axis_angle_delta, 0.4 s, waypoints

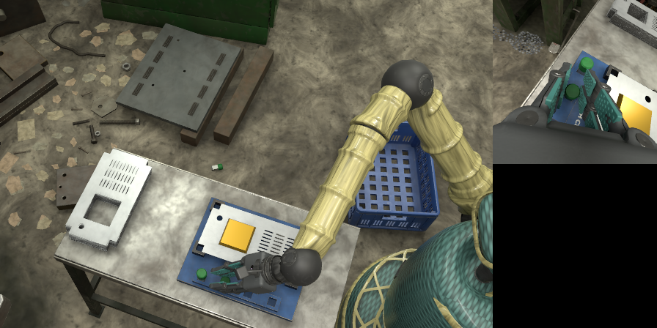R 546 376 681, 62 38 -69, 52 -85 0, 24. Base. Camera 311 658 1927, 26 -40 -88, -81 -58 2

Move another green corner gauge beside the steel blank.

position: 1.4 -0.4 2.5; gripper: 0.0
